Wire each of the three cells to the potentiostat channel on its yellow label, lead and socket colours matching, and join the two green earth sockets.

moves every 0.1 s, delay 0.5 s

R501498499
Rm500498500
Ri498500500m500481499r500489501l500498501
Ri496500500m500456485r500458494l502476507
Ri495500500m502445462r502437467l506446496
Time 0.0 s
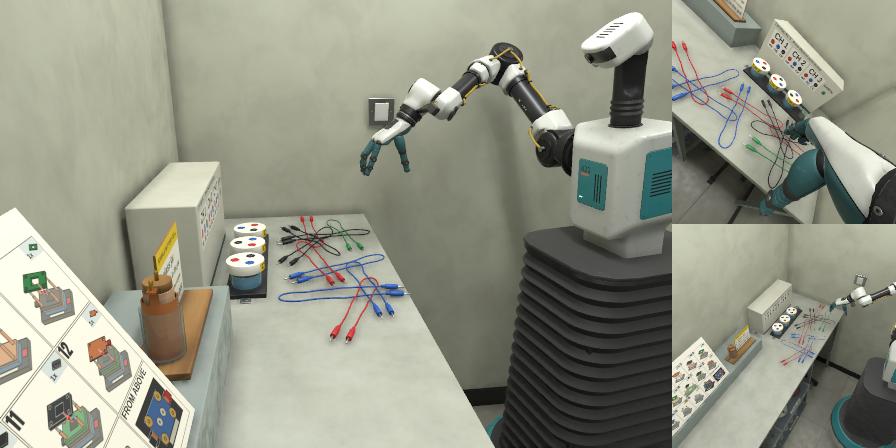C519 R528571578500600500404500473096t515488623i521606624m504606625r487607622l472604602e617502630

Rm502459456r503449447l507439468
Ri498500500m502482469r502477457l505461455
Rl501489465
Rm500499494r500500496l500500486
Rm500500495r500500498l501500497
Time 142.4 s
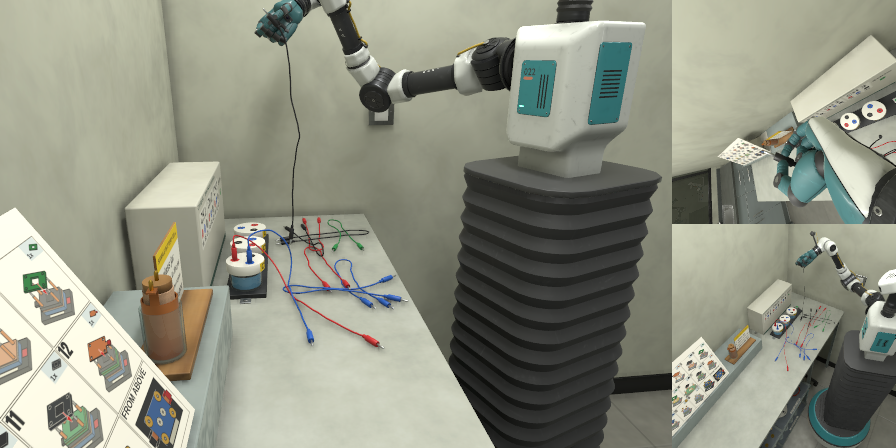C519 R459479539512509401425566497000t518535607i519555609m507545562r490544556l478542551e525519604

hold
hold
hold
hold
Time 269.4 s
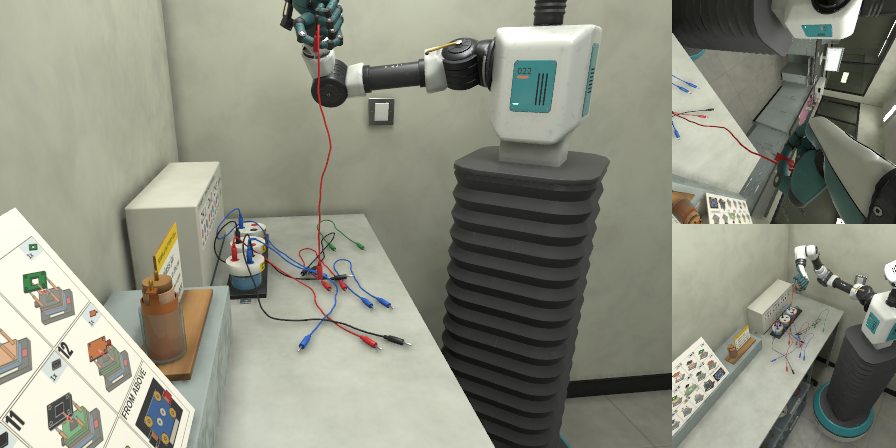C519 R484493497487561422598517497000t518535607i519554609m507545562r490543556l478542550e491513580

hold
B500501496
B502503487
B503507476
B505510465
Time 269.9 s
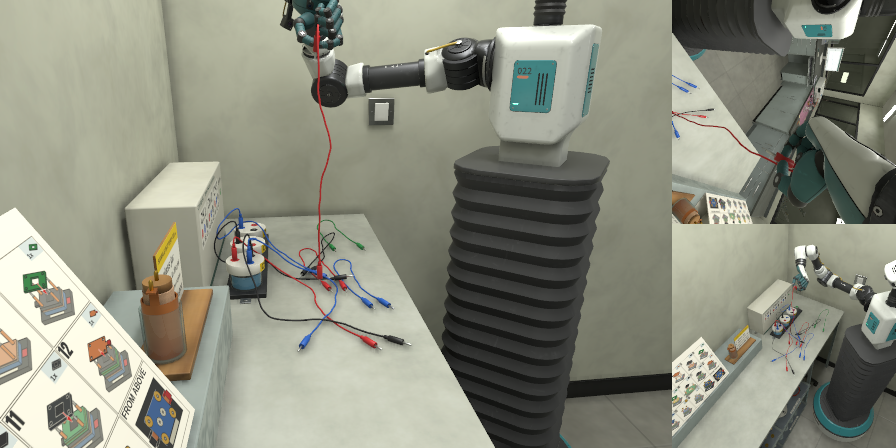C519 R484493497487561422598517497000t518535607i519554609m507545562r490543556l478542550e491513580

B506513455
Rt502523485i505479484 B508515446
Rt502519489i504482488m500500499r500501499 B509517438
Rt501515492i503486491l500501499 B510518431
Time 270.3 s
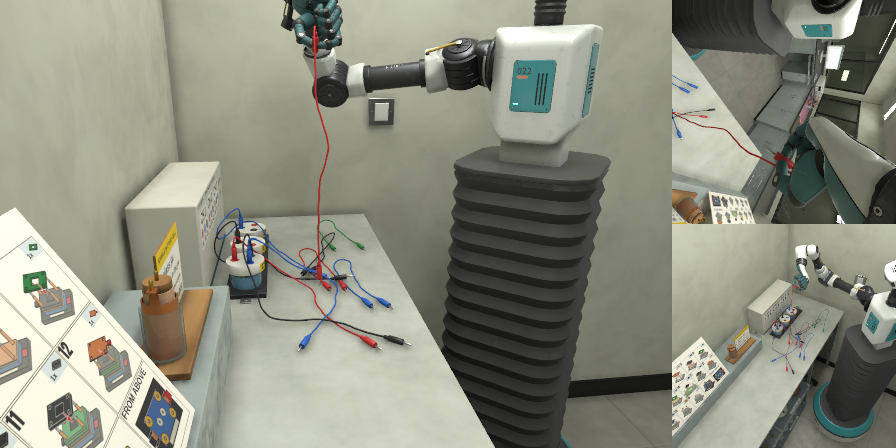C519 R484493499485561422598517495000t519535607i519554609m507545562r490543556l478542550e492513581

Rt501513493i503487492 B510519426
B511521422
Rm500500501r500500501l501499501 B512522419
B512522419
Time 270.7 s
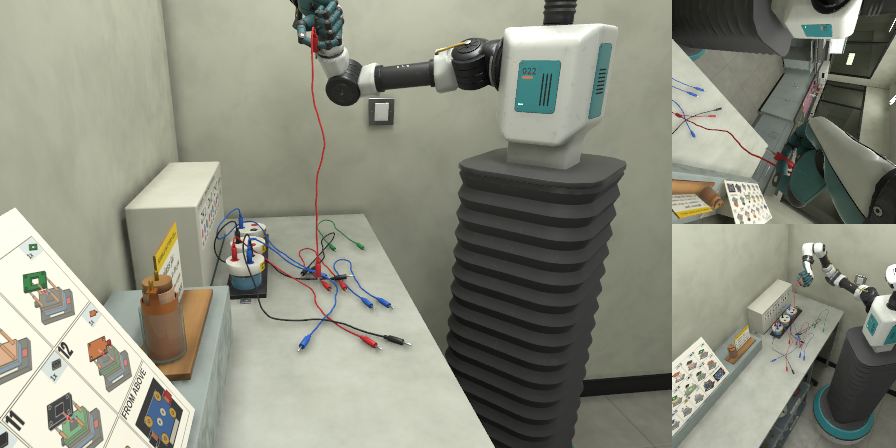C519 R483492512474561425597517481000t519535607i519554609m507545562r490543556l478542550e501513590

B512521421
B511521422
B511519426
B510518432
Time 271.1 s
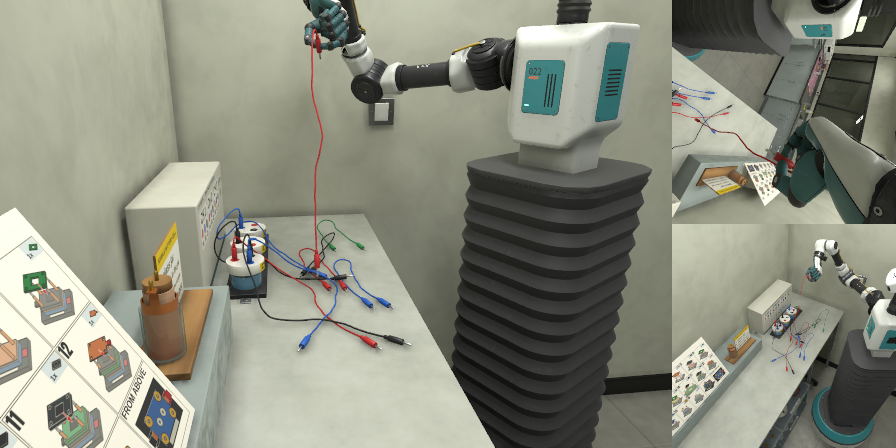C519 R485493535456561434589517457000t519534607i519554609m507545562r490544555l478543550e525513608

B509516438
B507515446
B506512456
B504509465
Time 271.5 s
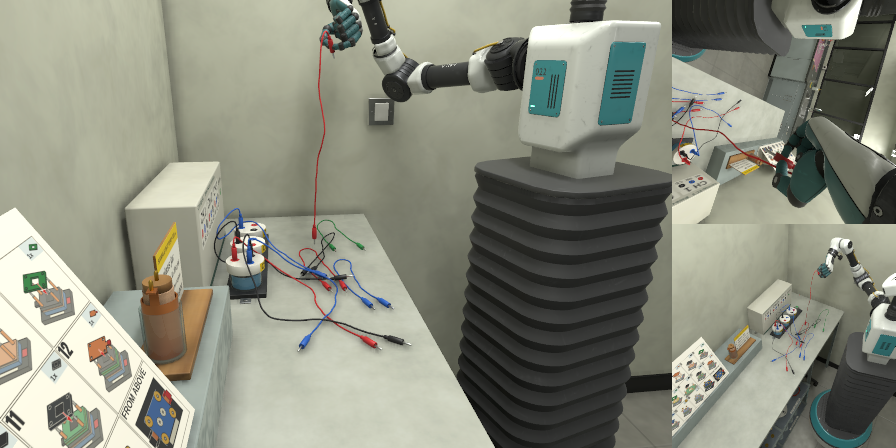C519 R491492552444561444578517440000t519534607i519554609m507545562r490543556l478542551e542513615

B503506476
B502504487
hold
hold
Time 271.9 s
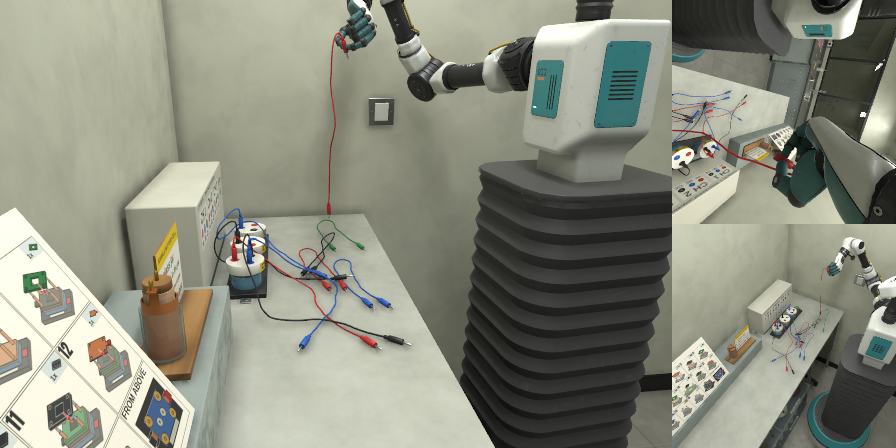C519 R499493568434561456565517426000t519534607i519554609m507545562r490543556l478542551e564513620

hold
hold
hold
hold
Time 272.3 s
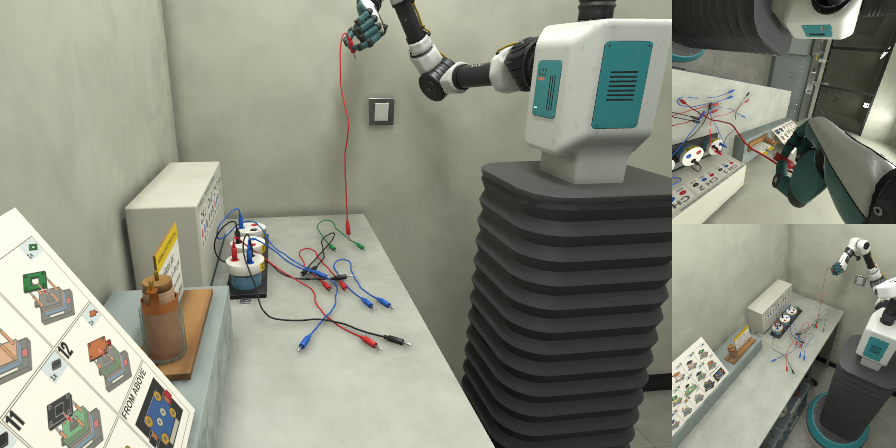C519 R502493571432561459562517423000t519534607i519554609m507545562r490543556l478542551e569513620

hold
hold
hold
hold
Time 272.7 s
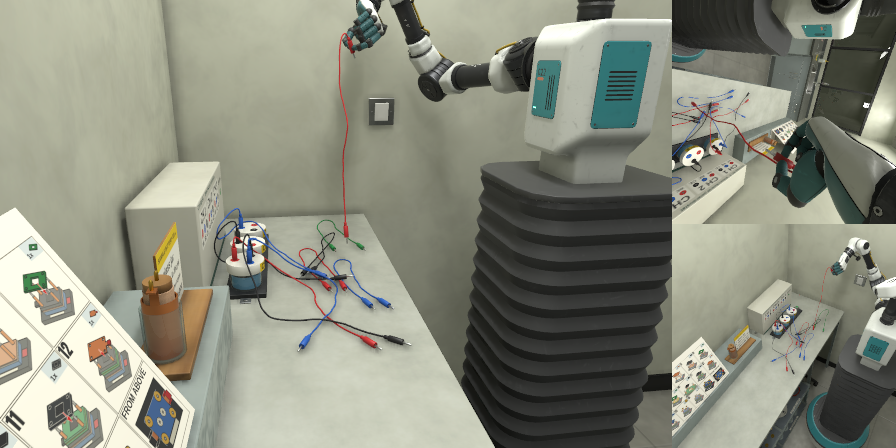C519 R502493571432561459562517423000t519534607i519554609m507545562r490543556l478542551e569513620

hold
hold
hold
hold
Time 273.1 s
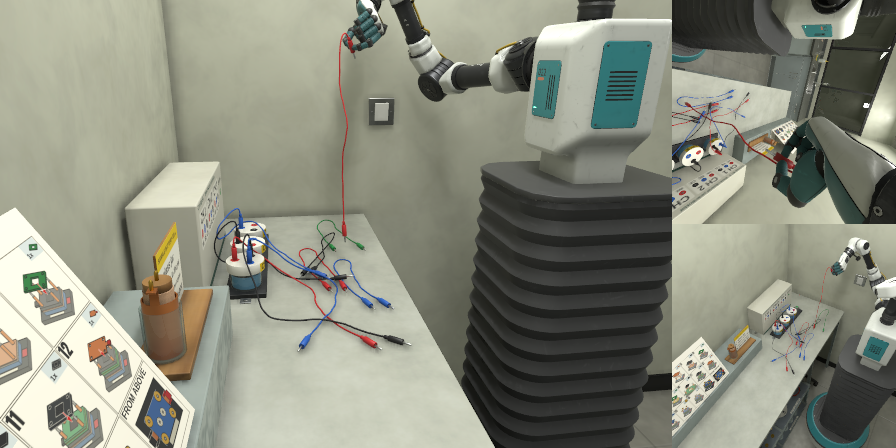C519 R502493571432561459562517423000t519534607i519554609m507545562r490543556l478542551e569513620

R501499494499500500500
R503499488498499499500
R505500481496498498500
R505500475494497498500
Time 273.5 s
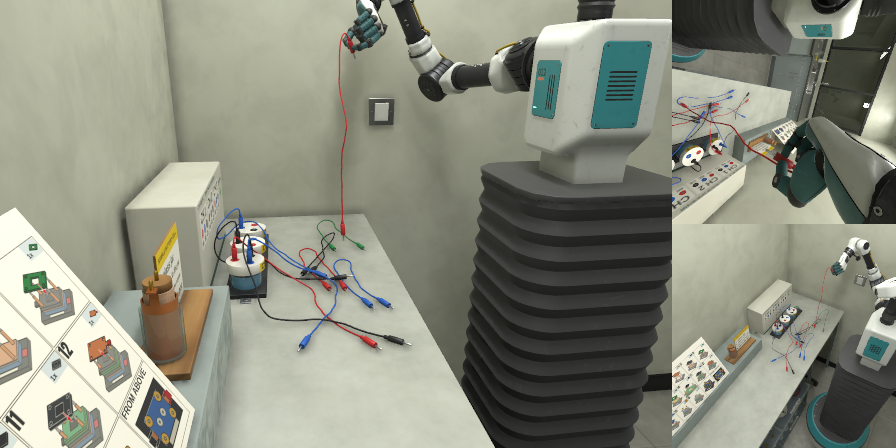C519 R502493571432561459562517423000t519534607i519554609m507545562r490543556l478542551e569513620

R505501473493498498500
R506500472492498497500
R506500472492497497500
R506501472491497496500
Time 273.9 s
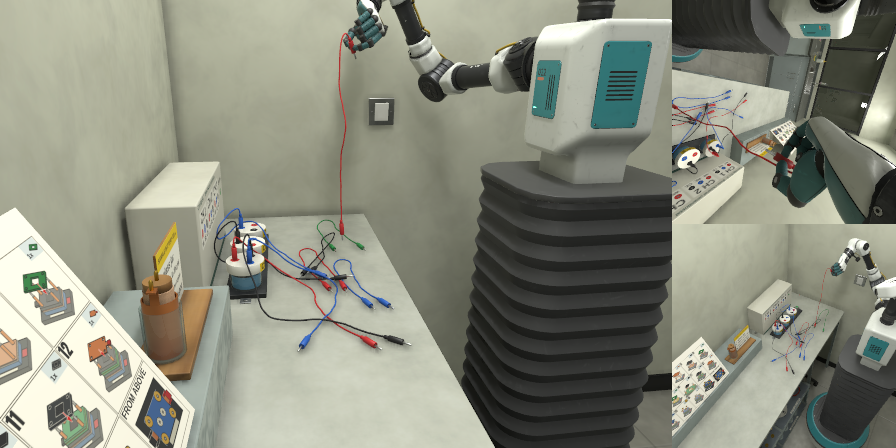C519 R503493568433561457563515424000t519534607i519554609m507545562r490543556l478542551e569513620

R506501471491497496500
R506501471490498495500
R505500472490498495500
R505501474490498495500
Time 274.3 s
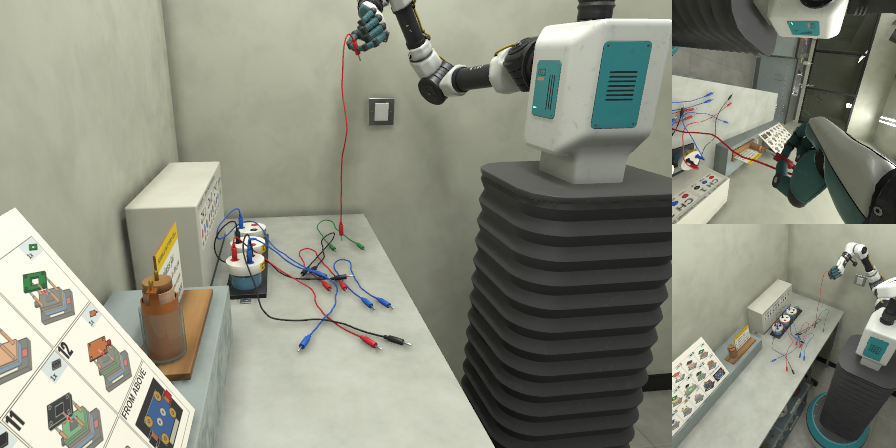C519 R505494557437559449565505425000t519534607i519554609m507545562r490543556l478542551e569515620

R505500479492498496500
R503500486494498497500
R502499492
hold
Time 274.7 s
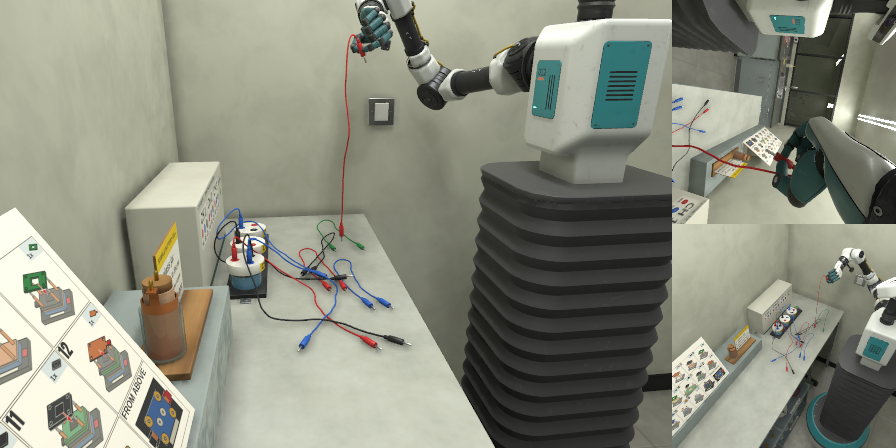C519 R507494545443555439568490427000t519534607i519554609m507545562r490543556l478542551e568519618

hold
hold
hold
hold
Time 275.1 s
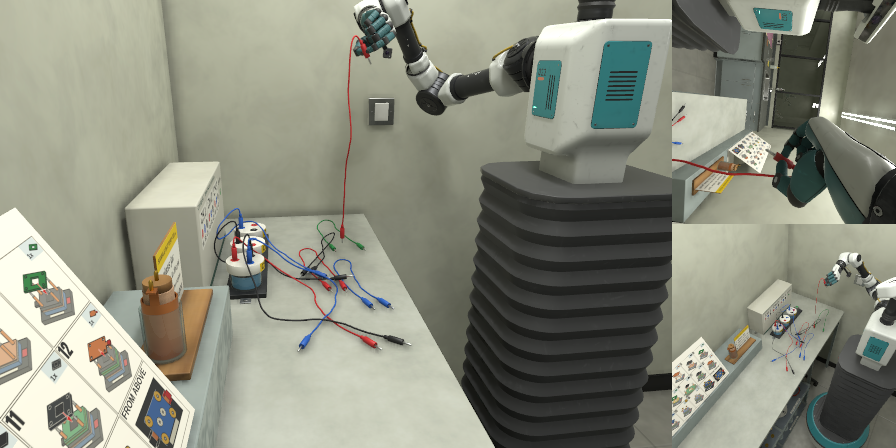C519 R509495538447551432569479431000t519534607i519554609m507545562r490543556l478542551e567523617

hold
hold
hold
hold
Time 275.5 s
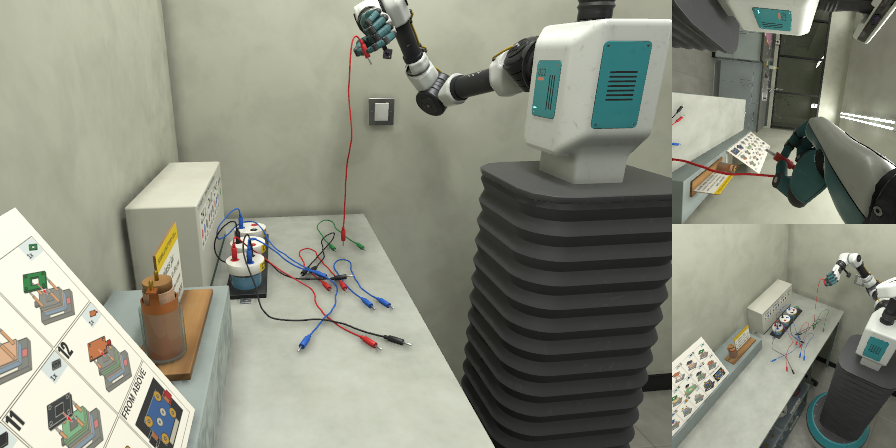C519 R509495538447551432569479431000t519534607i519554609m507545562r490543556l478542551e567523617

hold
hold
hold
hold
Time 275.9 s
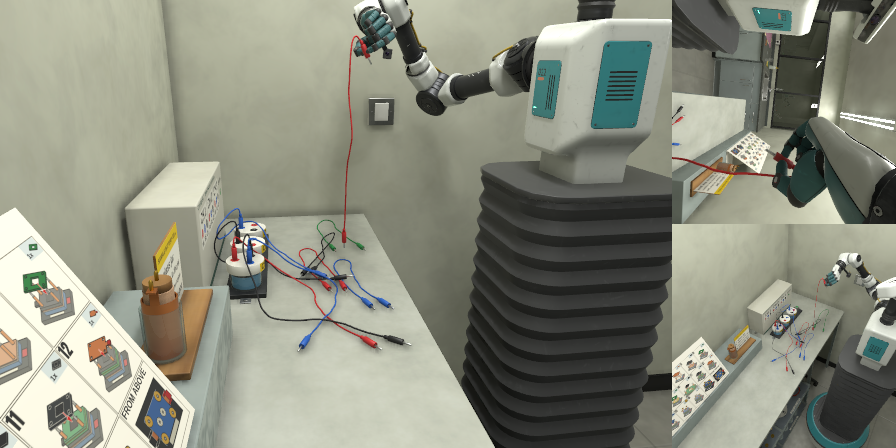C519 R509495538447551432569479431000t519534607i519554609m507545562r490543556l478542551e567523617

Rt500514492
hold
hold
hold
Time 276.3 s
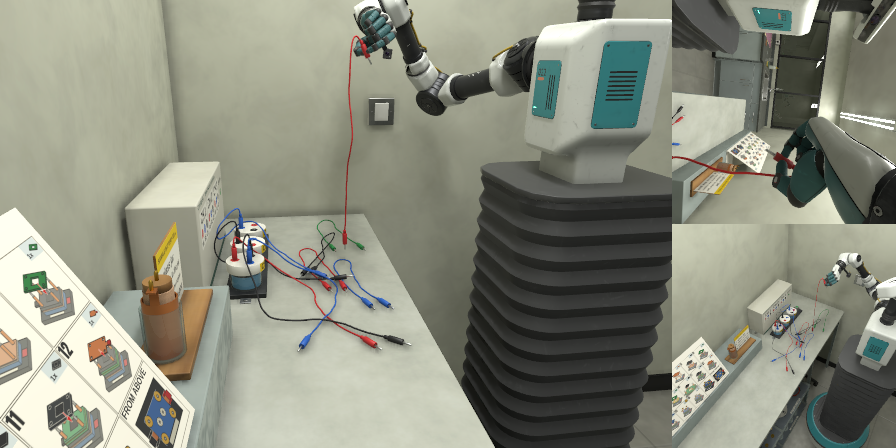C519 R509495538447551432569479431000t519534607i519554609m507545562r490543556l478542551e567523617

hold
hold
hold
hold
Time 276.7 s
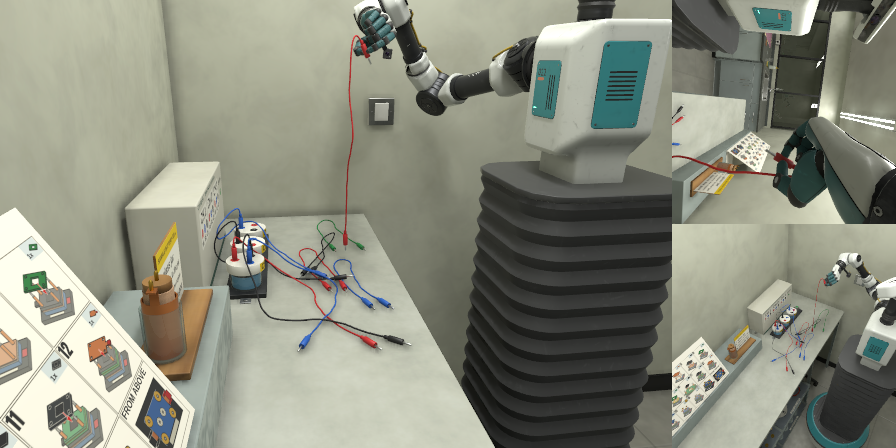C519 R509495538447551432569479431000t518535607i519554609m507545562r490543556l478542551e567523617

hold
hold
hold
hold
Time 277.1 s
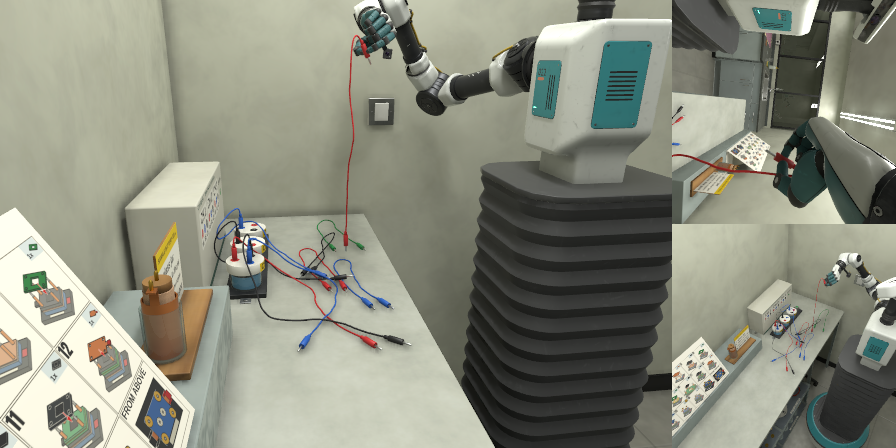C519 R509495538447551432569479431000t518535607i519554609m507545562r490543556l478542551e567523617

hold
hold
hold
hold
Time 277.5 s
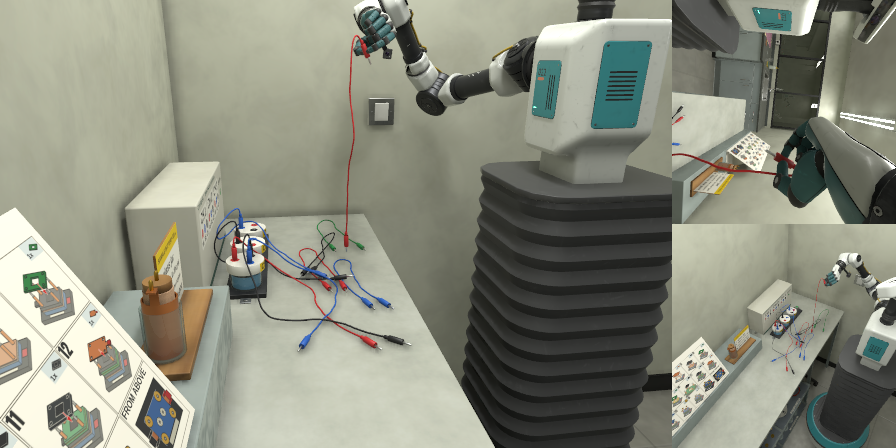C519 R509495538447551432569479431000t518535607i519554609m507545562r490543556l478542551e567523617

hold
hold
hold
hold
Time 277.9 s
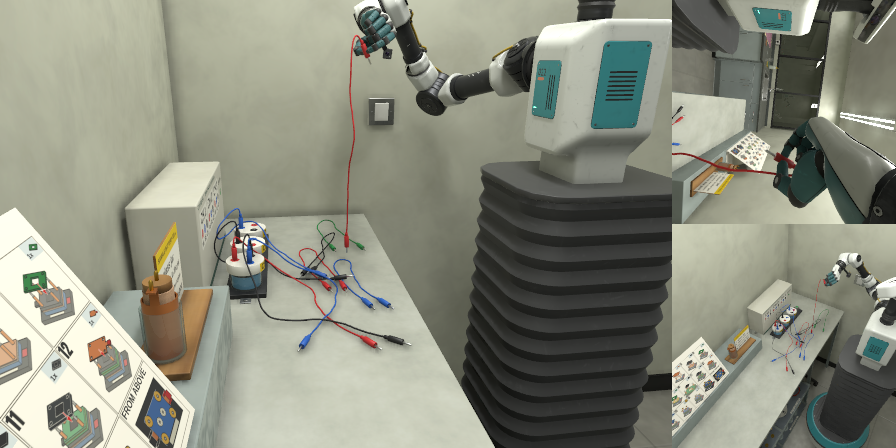C519 R509495538447551432569479431000t518535607i519554609m507545562r490543556l478542551e567523617

hold
hold
hold
hold
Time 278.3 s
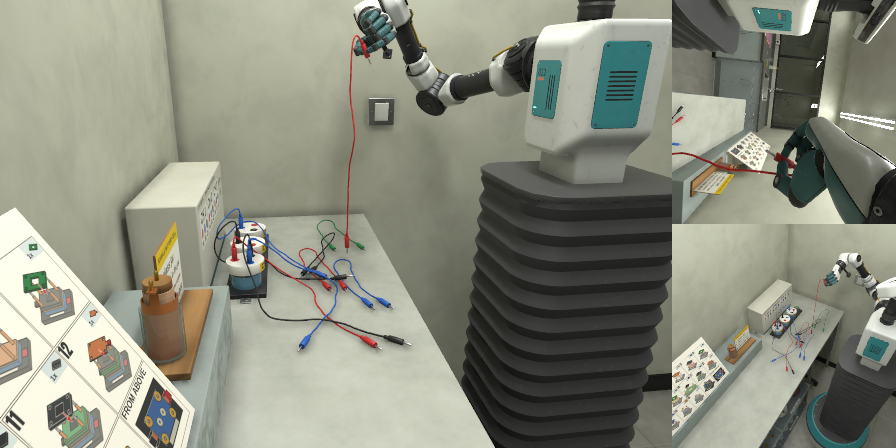C519 R509495538447551432569479431000t518535607i519554609m507545562r490543556l478542551e567523617

hold
hold
hold
hold
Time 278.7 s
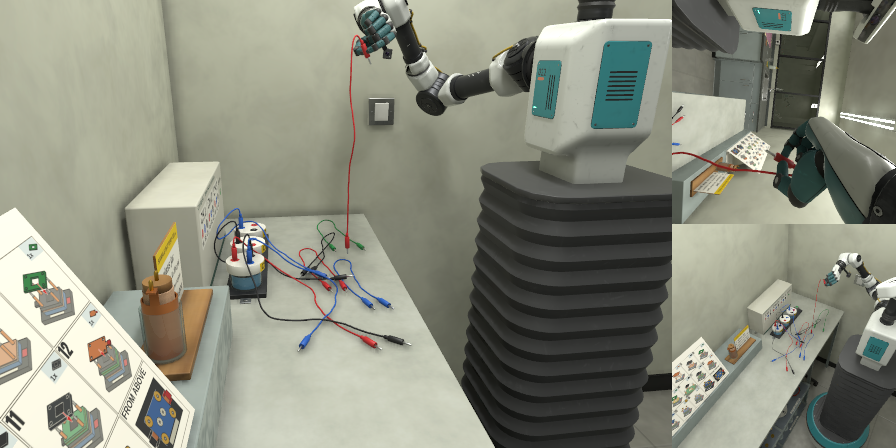C519 R509495538447551432569479431000t518535607i519554609m507545562r490543556l478542551e567523617

hold
hold
hold
hold
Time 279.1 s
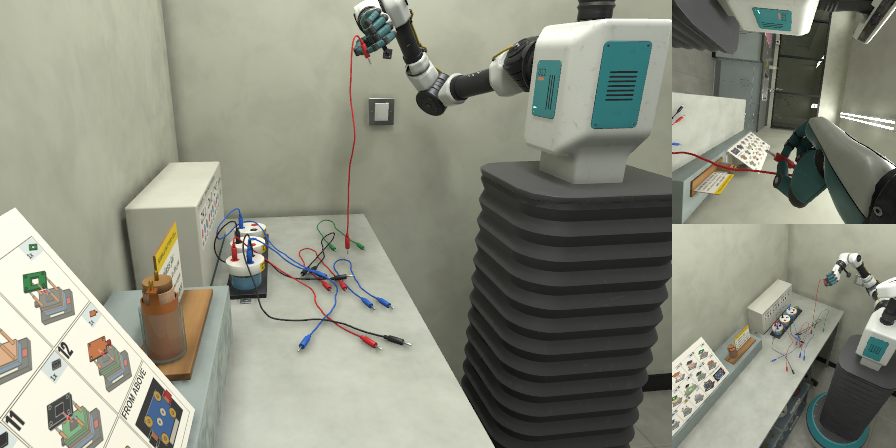C519 R509495538447551432569479431000t518535607i519554609m507545562r490543556l478542551e567523617

hold
hold
hold
hold
hold
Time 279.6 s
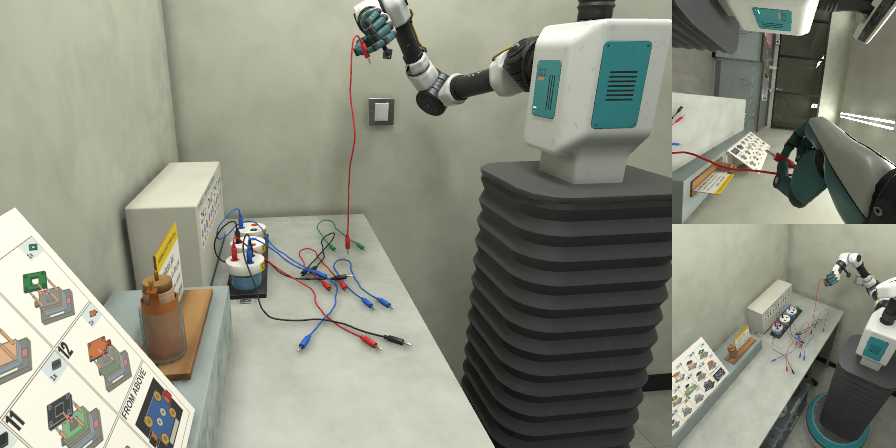C519 R509495538447551432569479431000t518535607i519554609m507545562r490543556l478542551e567523617

R497504501501502494500
R493513504503505488500
R487526509505509481500
R482538513506512476500
R478545516507515474500
R476548517507516475500t502516491i503485490
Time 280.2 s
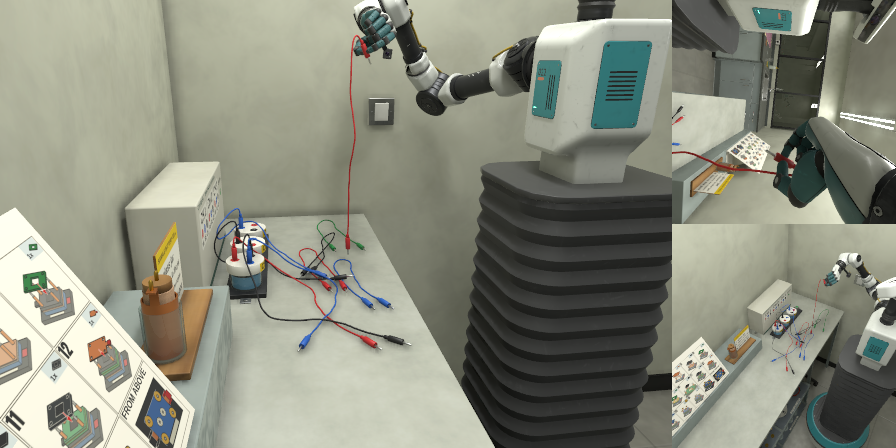C519 R509495538448551432569479431000t518535607i519554609m507545562r490543556l478542551e567523617

R476549518506518476500t503519489i504483488
R476550518505519477500t503521487i504481486
R477549518504520478500t504523485i505479483
R478550519504521479500t504525483i506477481
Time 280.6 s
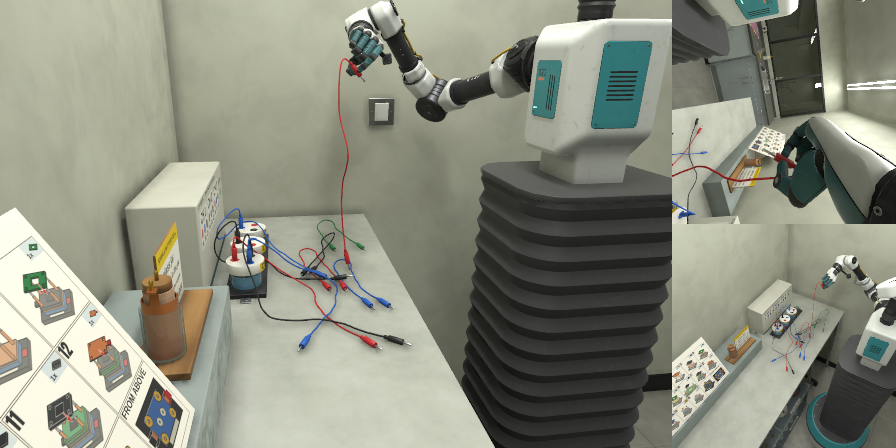C519 R503509543457570443550466421000t517535607i519554609m507545562r490543556l478542551e566527615

R479550519504523480500t504526482i506476480
R479551519503523481500
R479551519503524482500
R480551519503525483500
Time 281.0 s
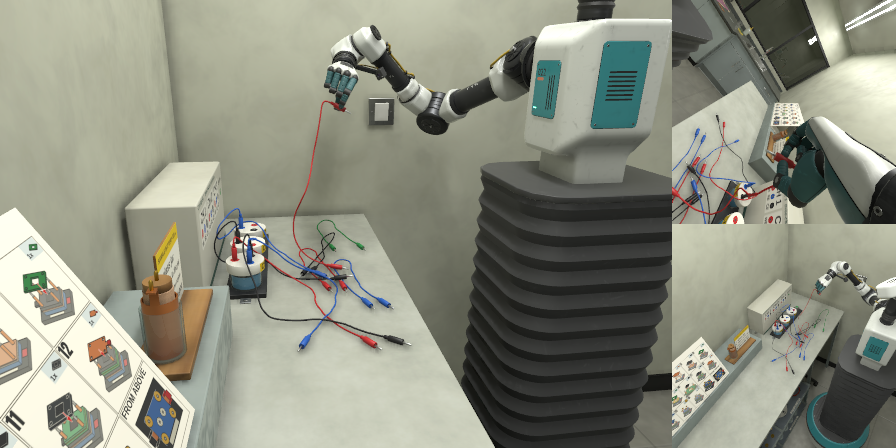C519 R492533553474587459510460409000t518535607i519554609m507545562r490543556l478542551e566538609

R481551518503525484500
R482552518503526486500
R482553518503527487500
R483553518503527489500
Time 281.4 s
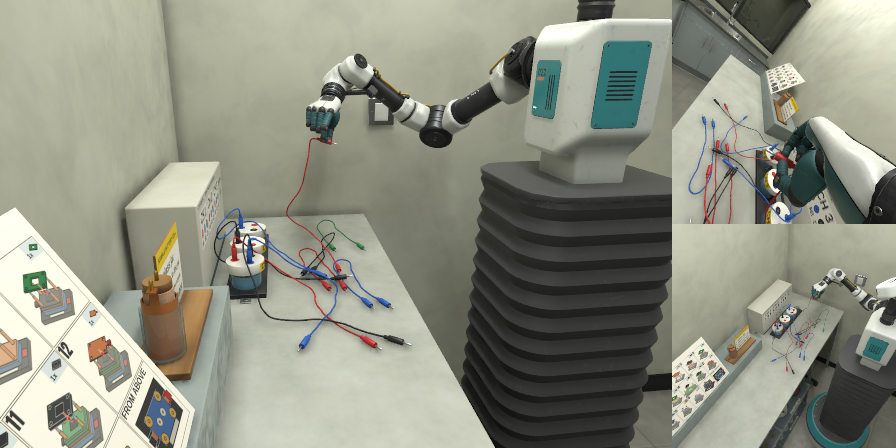C519 R485553561487594468474465410000t518535607i519554609m507545562r490543556l478542551e567545606

R484553516504527491500
R485555515506526492500
R487555512507525493500
R489556510507523495500
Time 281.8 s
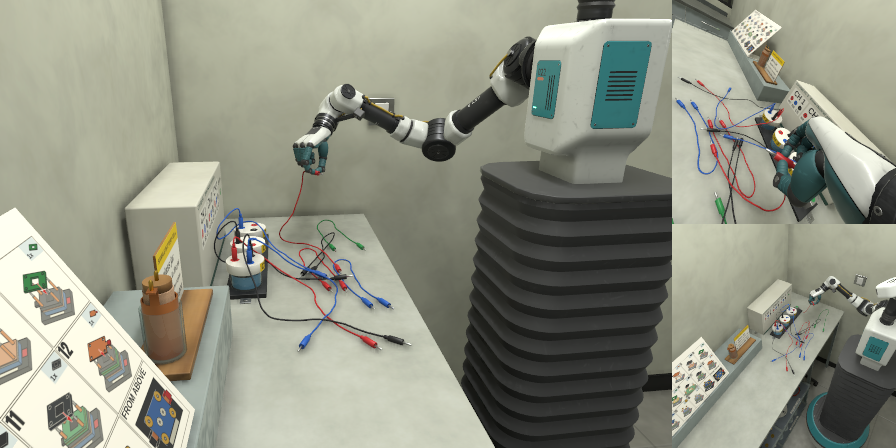C519 R476578570500597474433481429000t518535607i519554609m507545562r490543556l478542551e568555596

R494555505506515498500
R498551501504507500500
R500536499
R500519499
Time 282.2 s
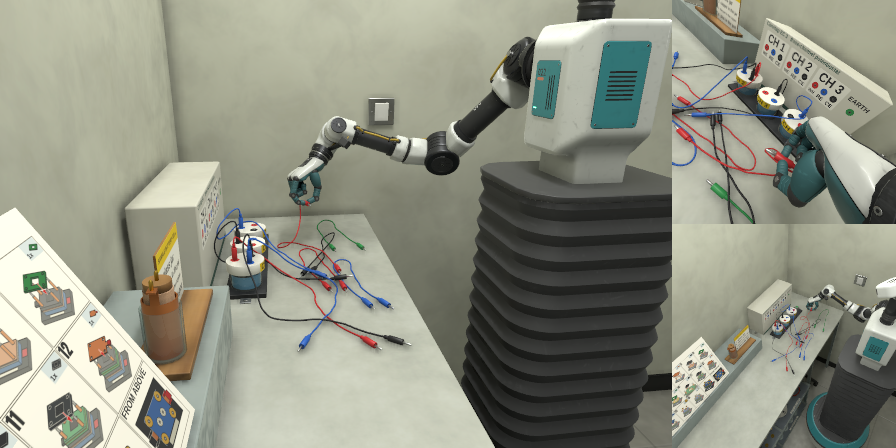C519 R471599576504598478412494454000t518535607i519554609m507545562r490543556l478542551e568561589

R500507499t503524483i506478482
Rt502520487i505480485m500500499r500500499l500500499
Rt501516491i504484489l500501499
Rt501517490i504483488
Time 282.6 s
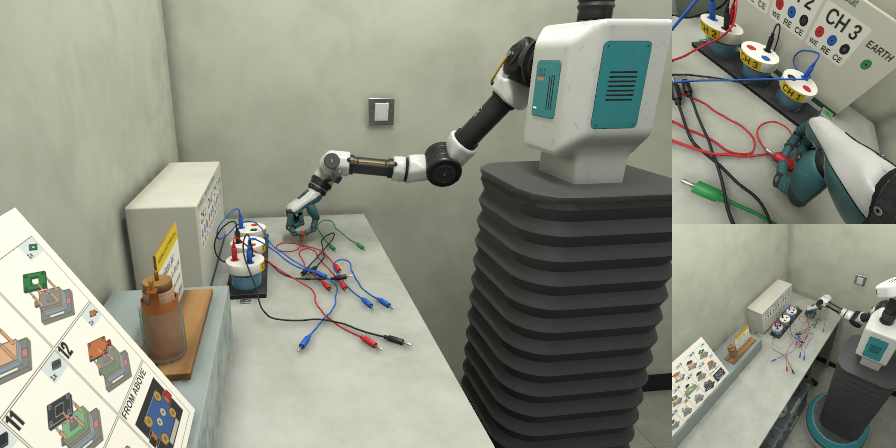C519 R469622579505598483404500471000t518535607i519554609m507545562r490543556l478542551e567567578

Rt502519488i505481486
Rt502522486i505479484m500500501l501499501
Rt503524484i506477482r500500501
Rt503526482i506476480
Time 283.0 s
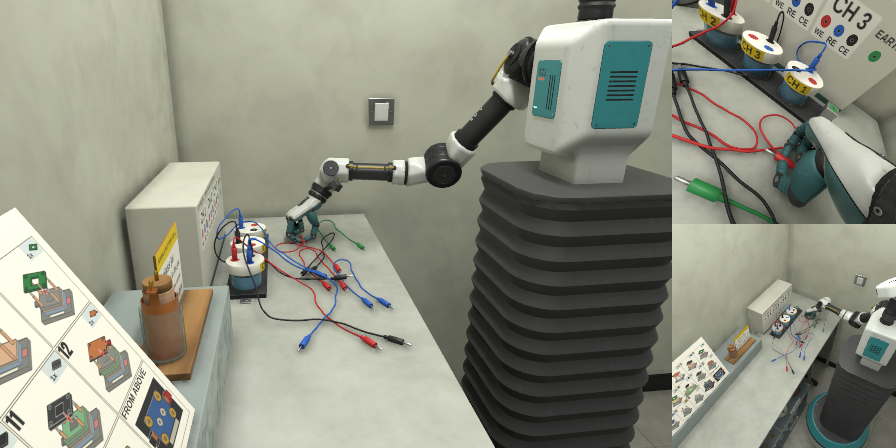C519 R468625579504599484404499471000t518535607i519554609m507545562r490543555l478542550e566567577

hold
hold
hold
Rt502519488i504484487m500499503r500499502l500499501
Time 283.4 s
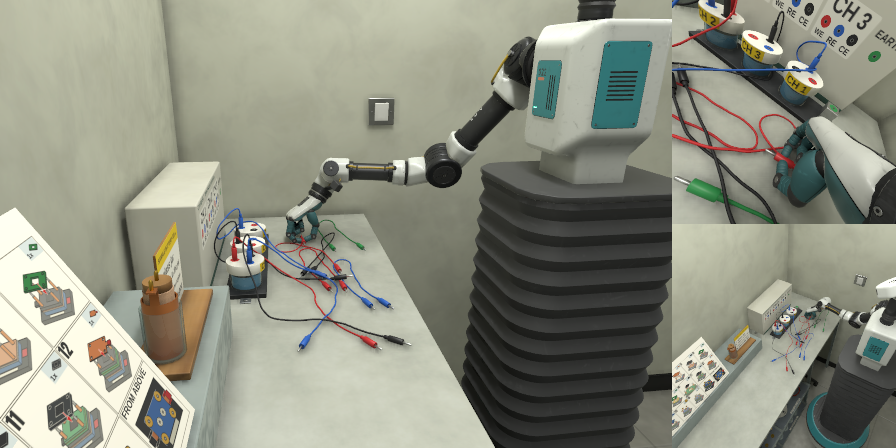C519 R468625579504599484404499471000t518535607i519554609m507545562r490543555l478542550e566567577

Rt500505496i501499495m500499506r500499503l501498506
Rt499494500i499511499m500499509r500498508l501498505
Rt499491501i499512499m500499505r500498507
R501498499t499490502i498512500m500500502l500500502
Rt500495500i499508500m500500504r500499503l500500502
Rt500499500i499505501r500500502
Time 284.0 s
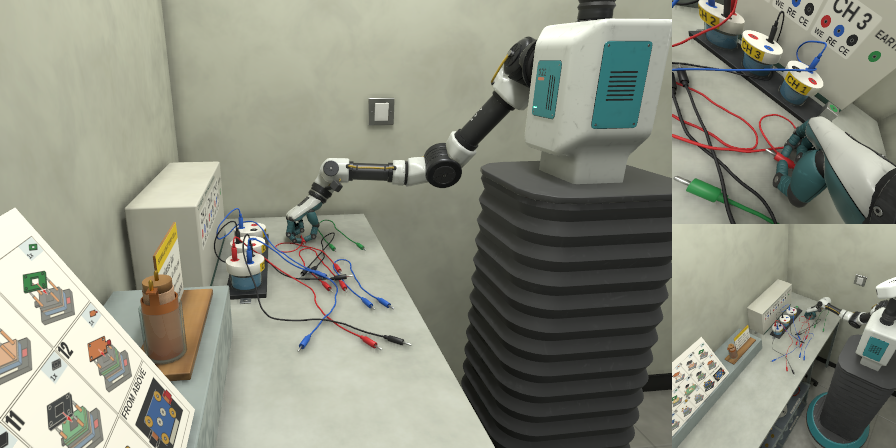C519 R468625579504599484404499471000t518535607i519554609m507545563r490543556l478541551e566567577

R501497499l500500502
R501492500t500501500
R500487501499500500500i500500501
R499482504496500499500i500497500
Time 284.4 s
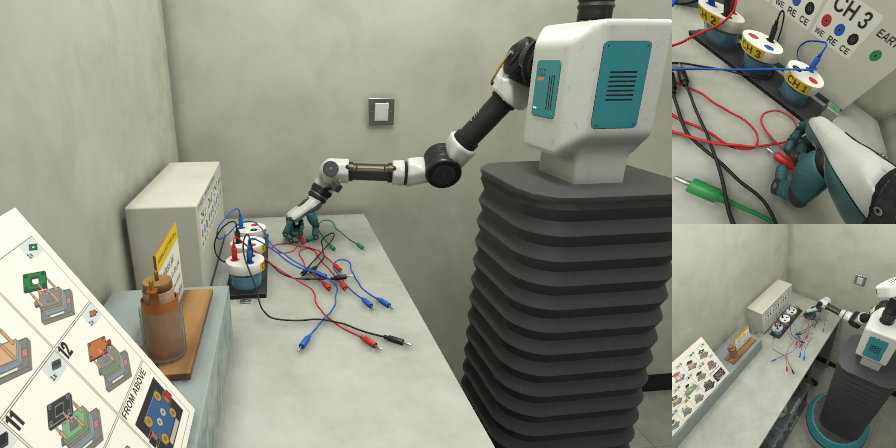C519 R468626579504599484404499471012t517528607i518566607m507544570r490540564l479539556e566567577

R499482507494501498500i501496500l501500501
R499484511492503497500
R498487513490503497500
R497490513490503497500
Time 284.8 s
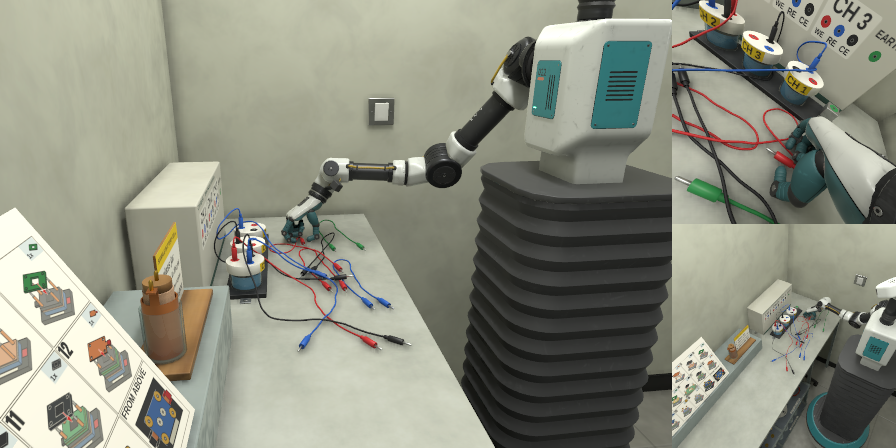C519 R468625579504599484404499471015t517527607i517571608m507544574r490540566l478539559e566567577

R499494511491503497500
R500497507493502498500
R500497504496501499500
R501497501498501499500
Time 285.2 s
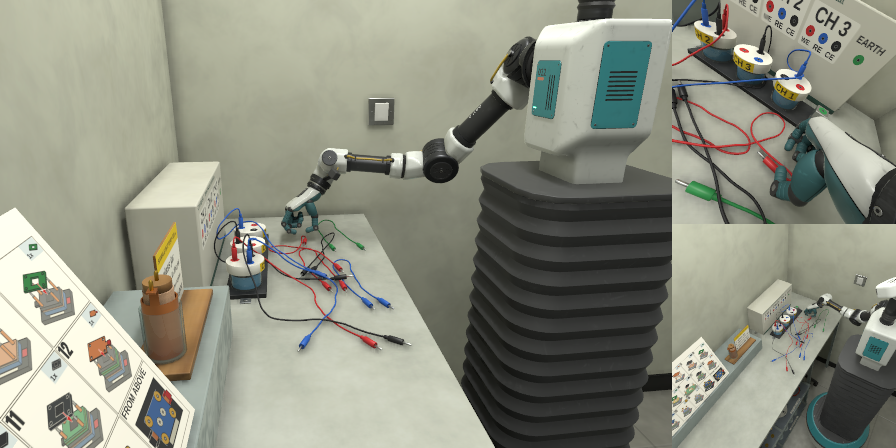C519 R468619581506597476404500472013t518527607i518567608m507544574r490540566l479539560e565564581

hold
hold
hold
R501498499
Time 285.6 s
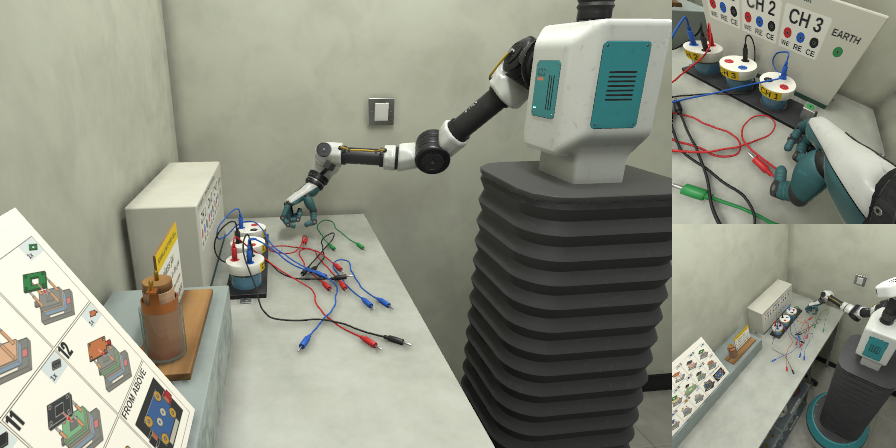C519 R467617586509593463403500476013t518527607i518567608m507544574r490540566l479539560e560559585

hold
R503501496500503500500
R506505491500509500500
R508508488500513501500
R508507488500515501500
R507505489500514501500
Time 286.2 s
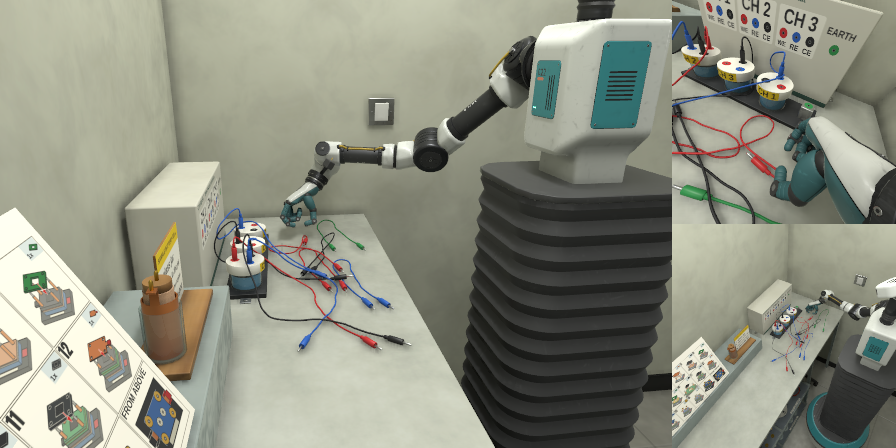C519 R467616586510592462403501477013t518527607i518567608m507544574r490540566l479539560e559558585

R506505489500513500500
R505508491500510500500
R505511492500507500500
R504512494
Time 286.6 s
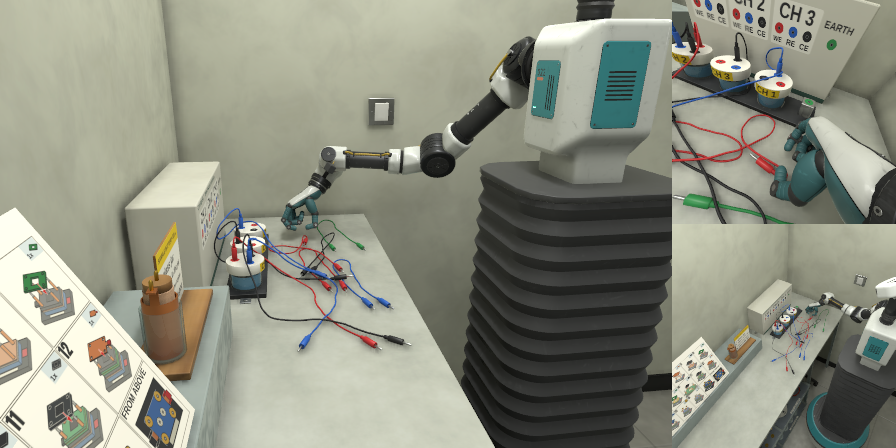C519 R468619584505592461401500488013t518527607i518567608m507544574r490540566l479539560e566563585

R503510496
R501505498
hold
hold
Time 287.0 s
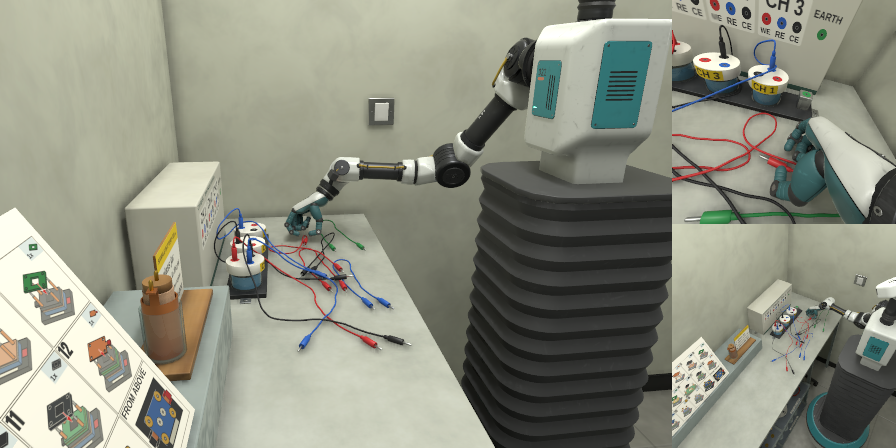C519 R470623579497592460400500507013t518527607i518567608m507544574r490540566l479539560e575570581

Rt499499500i499499500
Rt500506498i501493497m500500498r500500498l500500499
Rt501515494i503485492m500500497r500500497l500500497
Rt502523489i504479487m500500497
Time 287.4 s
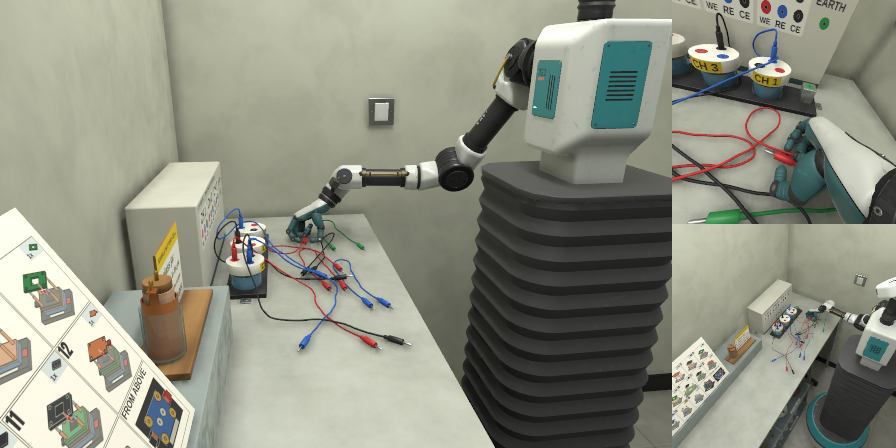C519 R471626578496592461400500509013t518527606i518567608m507544574r490540566l479539560e575571580

Rt502521490i503482490m500500497r500500497l501500497
Ri502484492m500500497r500500497
Rt502519490m500500497r500500497l500500498
Rt502520488i503481488m500500497r500500497l500500498
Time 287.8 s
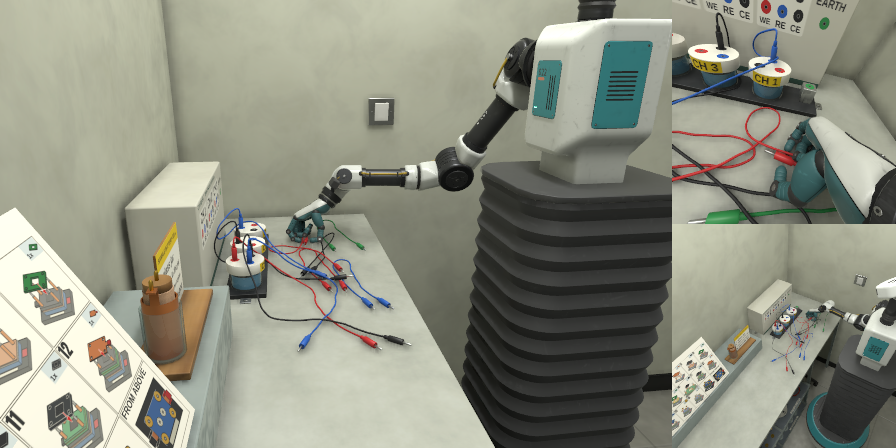C519 R471626578496592461400500509012t518527606i518565607m507544574r490540566l479539560e575571580

Rt502520487i503480487m500500497l500500498
Rt503521486i504479486m500500497r500501497l500501498
hold
Ri505478485m500500497l500501498
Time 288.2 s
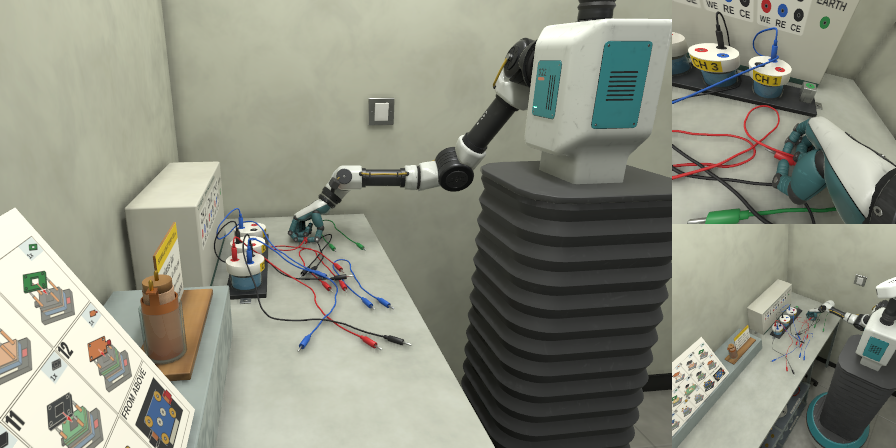C519 R471626578496592461400500509000t518536605i520558605m507544570r490540562l479540556e575571580

R501497499t503521485m500501498r499501498
R501490499
R501476499t503522485i505477484m500501499r499501499l500501499
R500458499t502519488i504480487r500501499
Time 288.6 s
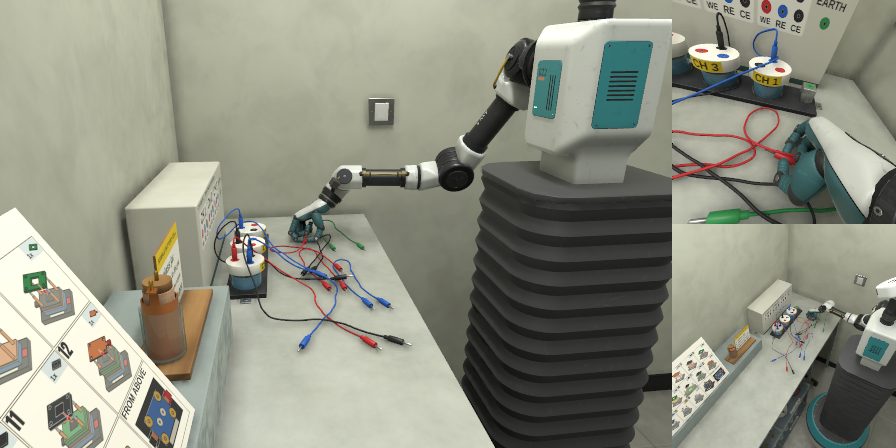C519 R471626578496592461400500509000t518538605i519558607m507544566r491540559l479540553e575571580

R499450498504496503500t501515491i503484490m500501498l500501499
R496454497509487507500t502517490i504482489m500500499r500501499
R493463495513481511500t502516490i503483489r500501499
R488470493514479514500t501512493i502486492
